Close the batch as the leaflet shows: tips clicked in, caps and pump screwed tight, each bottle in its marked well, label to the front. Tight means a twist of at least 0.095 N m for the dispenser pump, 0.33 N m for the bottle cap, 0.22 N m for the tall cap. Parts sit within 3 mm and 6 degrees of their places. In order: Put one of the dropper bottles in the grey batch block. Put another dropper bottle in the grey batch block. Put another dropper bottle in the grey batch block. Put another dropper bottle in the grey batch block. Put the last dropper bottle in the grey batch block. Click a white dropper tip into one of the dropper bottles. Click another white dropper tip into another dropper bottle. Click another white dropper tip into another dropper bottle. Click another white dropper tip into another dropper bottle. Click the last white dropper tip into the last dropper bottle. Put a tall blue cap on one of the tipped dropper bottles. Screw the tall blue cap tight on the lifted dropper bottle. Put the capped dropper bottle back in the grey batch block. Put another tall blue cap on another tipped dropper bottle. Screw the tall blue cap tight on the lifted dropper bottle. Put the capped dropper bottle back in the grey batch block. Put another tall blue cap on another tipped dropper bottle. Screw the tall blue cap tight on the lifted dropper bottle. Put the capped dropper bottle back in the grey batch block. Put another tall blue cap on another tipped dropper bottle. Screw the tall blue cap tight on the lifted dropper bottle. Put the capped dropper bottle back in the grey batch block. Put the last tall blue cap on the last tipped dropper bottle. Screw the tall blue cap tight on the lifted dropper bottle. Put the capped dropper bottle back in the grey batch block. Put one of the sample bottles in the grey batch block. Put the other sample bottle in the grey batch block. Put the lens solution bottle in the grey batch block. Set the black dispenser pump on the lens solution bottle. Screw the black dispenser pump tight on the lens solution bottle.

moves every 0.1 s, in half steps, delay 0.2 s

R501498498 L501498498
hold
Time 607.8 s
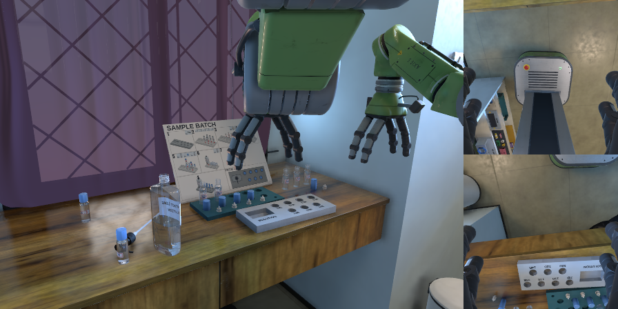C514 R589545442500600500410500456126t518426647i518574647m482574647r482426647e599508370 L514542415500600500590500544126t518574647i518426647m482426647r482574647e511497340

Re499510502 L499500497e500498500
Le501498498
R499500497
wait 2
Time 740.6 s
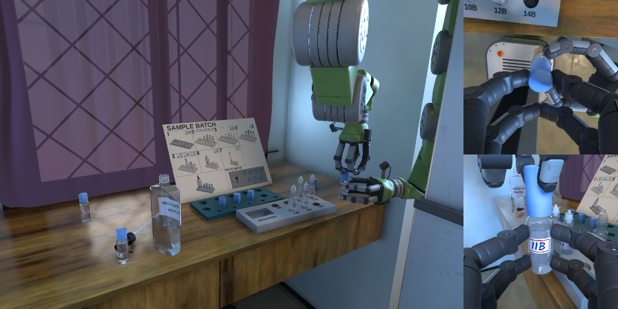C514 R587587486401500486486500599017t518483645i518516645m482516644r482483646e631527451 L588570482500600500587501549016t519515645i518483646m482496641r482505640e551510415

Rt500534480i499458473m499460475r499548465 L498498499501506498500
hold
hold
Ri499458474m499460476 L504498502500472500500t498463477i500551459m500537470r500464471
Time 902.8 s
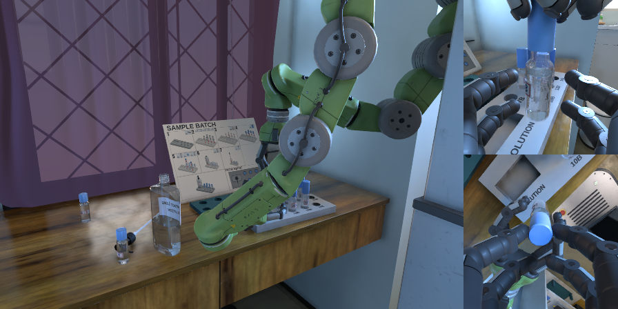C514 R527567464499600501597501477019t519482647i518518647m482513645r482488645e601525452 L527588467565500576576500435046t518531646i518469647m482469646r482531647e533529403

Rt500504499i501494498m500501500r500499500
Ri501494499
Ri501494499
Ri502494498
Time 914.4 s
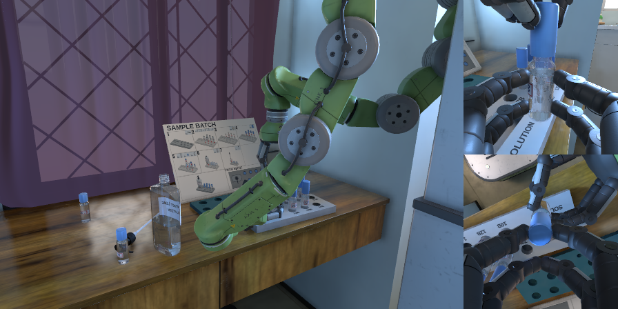C514 R529568473500600500400500495017t518483646i518517646m482506642r482494642e602522455 L527588467565500576576500435020t518518646i518482646m482482646r482518646e533528404

R517500489500618500500
R515498485500618500500
R511500483500618500500e510496494
R508500481500618500500e507498495
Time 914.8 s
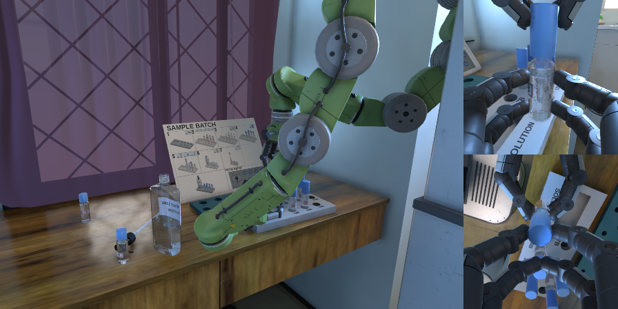C514 R532568472500600500430500572017t518483646i518517646m482506642r482494642e605521454 L527588467565500576576500435020t518518646i518482646m482482646r482518646e533528404

R503500481500616500500
R501500480500616500500t500515494i500479491m500491496r500509496
R500500487500584500500t500507497i500490496m500496498r500504498
R501498494500538500500t500499500i500500501m500501500r500499500
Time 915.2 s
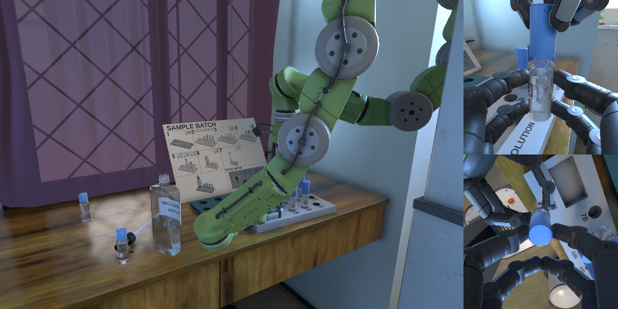C514 R533568468500600500508500600017t518483646i518517646m482506642r482494642e607520452 L527587468565500576576500435020t518518646i518482646m482482646r482518646e533528404

Rt500499500i500501500
Rt500499500i500502500m500502500r500498500
Rt500498500i500502499m500502500r500498500
Rt500497500i500504500m500504500r500496500
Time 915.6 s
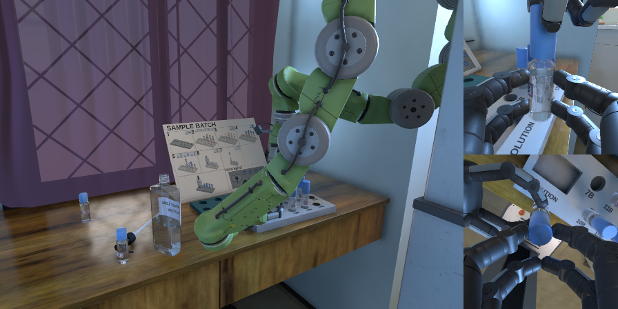C514 R533568467501600499544500590021t518481647i518518647m482507642r482493643e607518452 L527588467565500576576500435020t518518646i518482646m482482646r482518646e533528404

Rt500492500i500507500m500512503r500488503
Rt500495500i500505500m500513503r500487503
Rm500512503r500488503
Rm500508502r500493502
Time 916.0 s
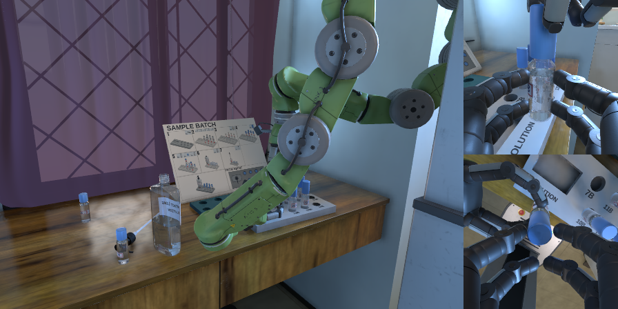C514 R533568467501600499544500590028t518478647i518522647m482512643r482488643e607518452 L527588468565500576576500435020t518518646i518482646m482482646r482518646e533528404

Rr500496501 Lt500485493i500520492
Rr500497501
R504500505500468500500
R505500512500422500500
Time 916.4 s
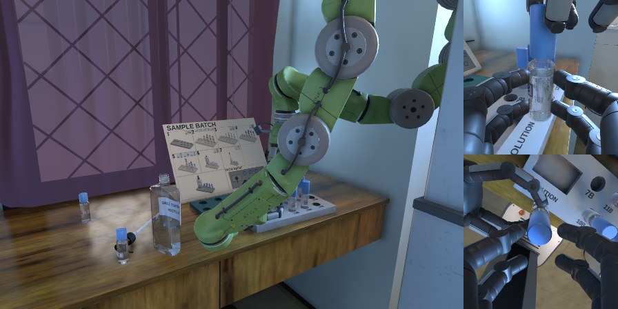C514 R533568467501600499544500590034t518474647i518525646m482524646r482477646e607518452 L527588467565500576576500435020t518518646i518482646m482482646r482518646e533528404

R504498518500392500500
R501498519500384500500
R497498519500382500500e490516506 Le500498500
R493500517500382500500e491512504 Le505504498
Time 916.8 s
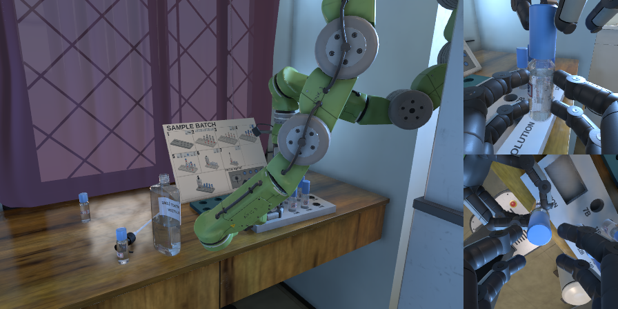C514 R533568469501600500499500600034t518474647i518525646m482524646r482475647e607519453 L527588467565500576576500435020t518518645i518482646m482482646r482518646e533528404

R488498514499382502500e485508508 Le505504498
R485498510500382500500
R483498507500382500500
R483500502500382500500
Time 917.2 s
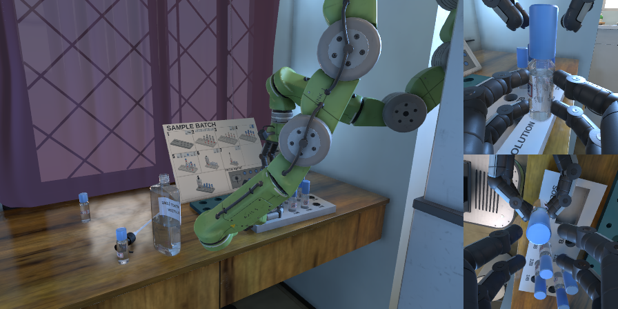C514 R531568473501600500424500565034t518474647i518525646m482524646r482475647e604521454 L527588468565500576576500435020t518518645i518482646m482482646r482518646e533529403

R483498498499382502500
R482498495499382502500
R484498491500384500500
R487500486502382501500
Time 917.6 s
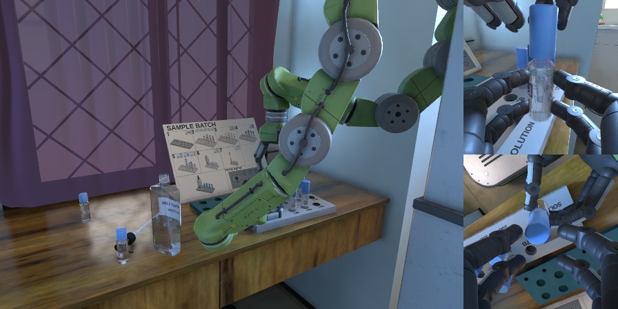C514 R527568473500600500401500486034t518474647i518525646m482524646r482475647e600522455 L527588467565500576576500435020t518518645i518482646m482482646r482518646e533529403

R491500484500382500500
R494498481500382500500
R497498480500384500500
R501498478499384502500
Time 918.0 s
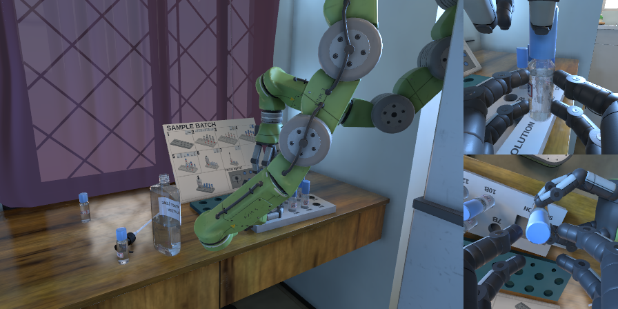C514 R524569471500600500446500416034t518474647i518525646m482524646r482475647e598522455 L527588467565500576576500435020t518518645i518482646m482482646r482518646e533529403

R505498478499382502500
R510498481500384500500
R509500487500416500500
R506500494500462500500
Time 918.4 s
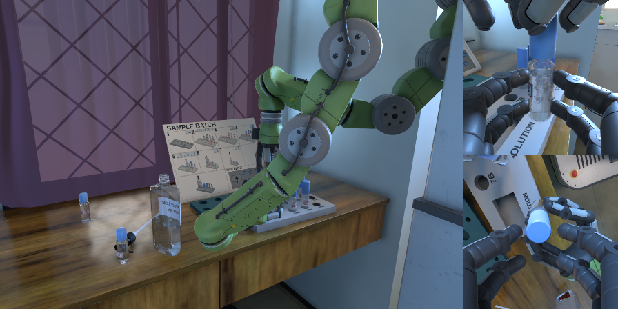C514 R523568467500600500527500404034t518474647i518525646m482524646r482475647e598523453 L527588467565500576576500435020t518518645i518482646m482482646r482518646e533529403

hold
hold
R504496502t500504500i500496500m500496500r500504500 Lt500482492i500525488m500526487r500475488
R507496504t500510500i500491500m500491500r500510500 Lt500472485i500539477m500539476r500461477
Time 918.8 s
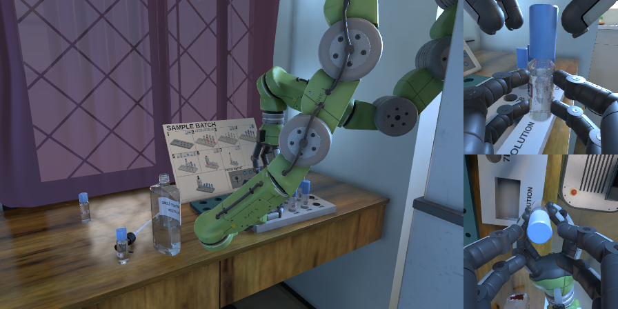C514 R524568465500600500561500420034t518474647i518525646m482524646r482475647e598523453 L527588467565500576576500435020t518518645i518482646m482482646r482518646e533529404

Rt500512500i500488500m500488500r500512500 Lt500468481i500545471m500544470r500456471
R504498502500508500500t500504499i500494499m500494499r500507498 Li500545470m500544469r500456470
R499498506500546500500t500515493i500479490m500479490r500521490 Lt500468481r500456471
R498500512500590500500t500527485i500462477m500466478r500535478
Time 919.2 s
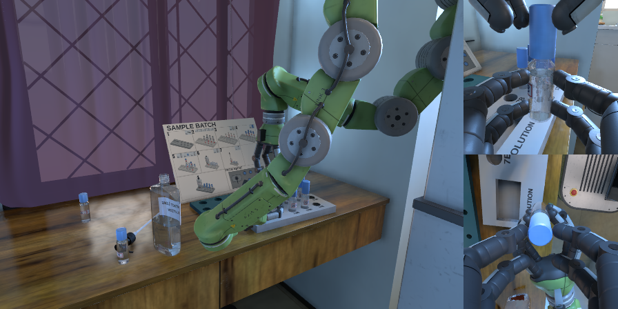C514 R525568466500600500560500420021t518482647i518519647m482518647r482482647e599523453 L527588467565500576576500435019t518517645i518483646m482482645r482517646e533529403

R498500517500612500500t500534479i500455468m500461471r500539471
R501498519500618500500m500468477r500532477
R507498517502618501500t501534479i500454468m500467476r500533476
R509498516503618499500t501533480
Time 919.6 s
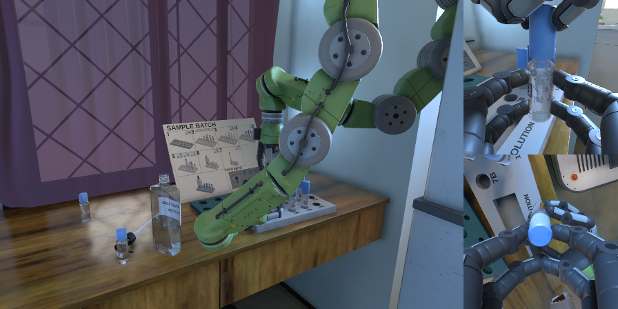C514 R524568468500600500512500401016t518484646i518516645m482505641r482496641e598522454 L527588467565500576576500435019t518517645i518482646m482482645r482517645e533529403

R513498514500618500500
R516498513500618500500
R519498508500616500500e512500502
R520498506500616500500e513502500
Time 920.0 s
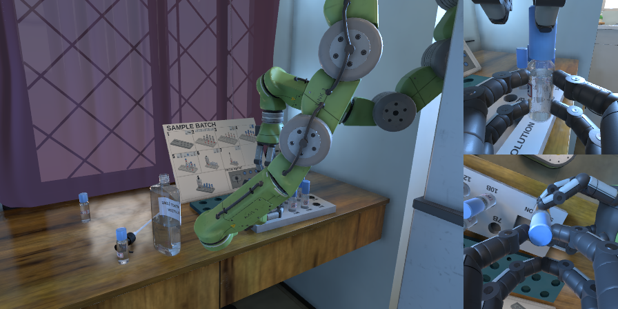C514 R525568472500600500433500426016t519484645i518516645m482505641r482496641e599520455 L527587468565500576576500435019t518517645i518482646m482482645r482517645e533529403

R521498502500618500500e514502499
R522498498500618500500e517496498
R520498493500618500500 Le501502498
R519498490500618500500
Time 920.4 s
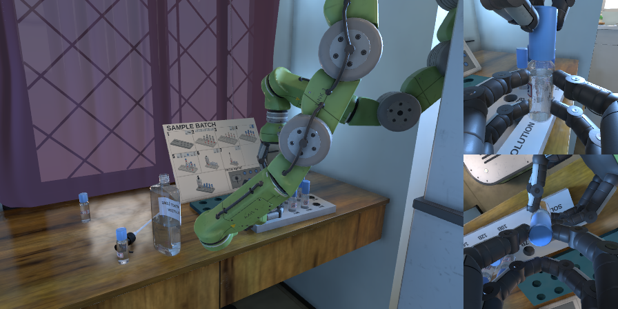C514 R529569473500600500400500501016t519484645i518516645m482505641r482496641e602521455 L527587468565500576576500435019t518517645i518483646m482482645r482517645e533528404

R517498486500618500500
R515498485500616500500
R511498483500618500500
R506498480500618500500
